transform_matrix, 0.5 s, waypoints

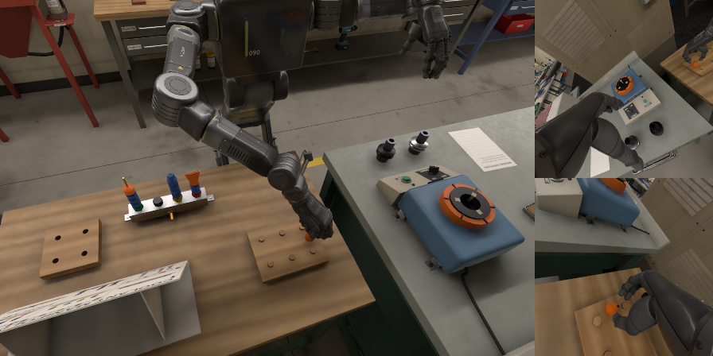R 592 -26 917, 0 0 -100, 77 64 0, 34, tips 15 23 124, 24 72 125, 6 71 125, -10 40 66, -22 39 60. L 336 351 1223, 0 0 -100, -100 0 0, 96, tips 15 12 123, 21 -106 124, 4 -106 125, -13 -107 122, -28 -104 102. Base. Camera 917 -317 1640, -57 25 -78, 33 94 6
right matrix: -0.643 0.766 -0.001 0.592 0.766 0.643 0.004 -0.026 0.004 0.002 -1.000 0.917; gripper: 0.034; thumb: 0.015 0.023 0.124; index: 0.024 0.072 0.125; middle: 0.006 0.071 0.125; ring: -0.010 0.040 0.066; little: -0.022 0.039 0.060
left matrix: -0.001 -1.000 -0.003 0.336 -1.000 0.001 -0.001 0.351 0.001 0.003 -1.000 1.223; gripper: 0.096; thumb: 0.015 0.012 0.123; index: 0.021 -0.106 0.124; middle: 0.004 -0.106 0.125; ring: -0.013 -0.107 0.122; little: -0.028 -0.104 0.102
base: 0.000 0.000 0.000

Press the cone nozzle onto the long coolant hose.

right matrix: -0.643 0.766 -0.001 0.593 0.766 0.643 0.004 -0.027 0.004 0.002 -1.000 0.881; little: -0.021 0.039 0.060
